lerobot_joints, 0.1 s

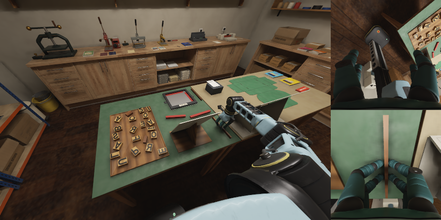R joints 15 63 -17 59 68 -78 75, 398 -603 22, 0 1 -100, -9 -100 -1, 10, tips 19 -13 131, 19 13 131, -19 13 131, -19 -13 131. L joints 95 119 -71 117 -57 109 -36, 245 432 350, 0 -39 -92, 72 -64 27, 112, tips 19 66 131, 19 -66 131, -19 -66 131, -19 66 131. Torso joints 800. Base. Camera 126 -35 654, 65 -30 -70, -42 -91 0
{"right_j1.pos": 15.5, "right_j2.pos": 63.2, "right_j3.pos": -17.0, "right_j4.pos": 59.3, "right_j5.pos": 67.7, "right_j6.pos": -77.5, "right_j7.pos": 74.8, "right_grip.pos": 9, "right_thumb_x.pos": 18.6, "right_thumb_y.pos": -13.0, "right_thumb_z.pos": 131.3, "right_index_x.pos": 18.6, "right_index_y.pos": 13.4, "right_index_z.pos": 131.2, "right_middle_x.pos": -18.6, "right_middle_y.pos": 13.4, "right_middle_z.pos": 131.2, "right_ring_x.pos": -18.6, "right_ring_y.pos": -13.5, "right_ring_z.pos": 131.2, "left_j1.pos": 94.5, "left_j2.pos": 118.6, "left_j3.pos": -71.3, "left_j4.pos": 117.1, "left_j5.pos": -56.8, "left_j6.pos": 109.5, "left_j7.pos": -35.7, "left_grip.pos": 100, "left_thumb_x.pos": 18.6, "left_thumb_y.pos": 66.1, "left_thumb_z.pos": 131.0, "left_index_x.pos": 18.6, "left_index_y.pos": -66.1, "left_index_z.pos": 131.0, "left_middle_x.pos": -18.6, "left_middle_y.pos": -66.1, "left_middle_z.pos": 131.0, "left_ring_x.pos": -18.6, "left_ring_y.pos": 66.1, "left_ring_z.pos": 131.0, "t1.pos": 800.3, "forward.pos": 0.0, "left.pos": 0.0, "turn_left.pos": 0.0}

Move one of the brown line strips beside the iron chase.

{"right_j1.pos": 15.5, "right_j2.pos": 62.9, "right_j3.pos": -17.1, "right_j4.pos": 58.9, "right_j5.pos": 67.4, "right_j6.pos": -77.0, "right_j7.pos": 74.7, "right_grip.pos": 4, "right_thumb_x.pos": 18.6, "right_thumb_y.pos": -9.8, "right_thumb_z.pos": 130.3, "right_index_x.pos": 18.6, "right_index_y.pos": 9.1, "right_index_z.pos": 130.1, "right_middle_x.pos": -18.6, "right_middle_y.pos": 9.1, "right_middle_z.pos": 130.2, "right_ring_x.pos": -18.6, "right_ring_y.pos": -9.2, "right_ring_z.pos": 130.2, "left_j1.pos": 94.5, "left_j2.pos": 118.6, "left_j3.pos": -71.3, "left_j4.pos": 117.1, "left_j5.pos": -56.8, "left_j6.pos": 109.5, "left_j7.pos": -35.6, "left_grip.pos": 100, "left_thumb_x.pos": 18.6, "left_thumb_y.pos": 66.1, "left_thumb_z.pos": 131.0, "left_index_x.pos": 18.6, "left_index_y.pos": -66.1, "left_index_z.pos": 131.0, "left_middle_x.pos": -18.6, "left_middle_y.pos": -66.1, "left_middle_z.pos": 131.0, "left_ring_x.pos": -18.6, "left_ring_y.pos": 66.1, "left_ring_z.pos": 131.0, "t1.pos": 800.3, "forward.pos": 0.0, "left.pos": 0.2, "turn_left.pos": 0.0}
